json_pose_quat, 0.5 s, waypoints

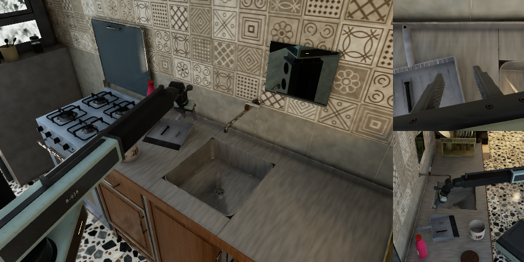R 560 864 1019, 24 40 -88, 87 -50 1, 55. Camera 486 -444 1816, 7 82 -57, 99 -11 -4
{"arm": {"position": [0.560, 0.864, 1.019], "rotation": [0.116, -0.840, -0.486, -0.211], "gripper": 0.055}}

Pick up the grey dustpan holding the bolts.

{"arm": {"position": [0.558, 0.873, 0.939], "rotation": [0.124, -0.839, -0.482, -0.219]}}
